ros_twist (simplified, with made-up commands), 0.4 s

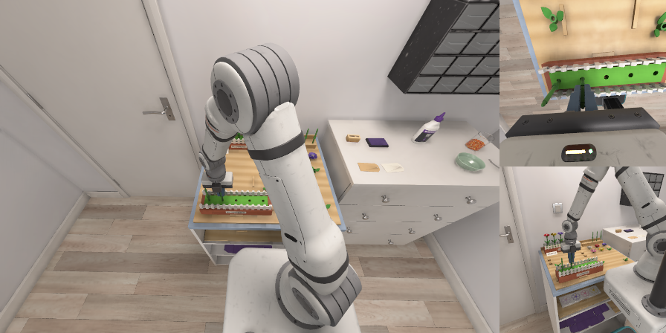R 393 284 127, 0 0 -100, 2 -100 0, 7. Base. Head 2 51. Camera -1 152 793, 63 2 -78, 3 -100 0

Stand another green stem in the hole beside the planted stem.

twist: {linear: {x: 0.000, y: 0.000, z: -0.046}, angular: {x: 0.00, y: 0.00, z: 0.00}}
gripper: {position: 0.000}
cmd_vel: {linear: {x: 0.000, y: 0.000}, angular: {z: 0.000}}
head: {pan: 0.00, tilt: 0.00}
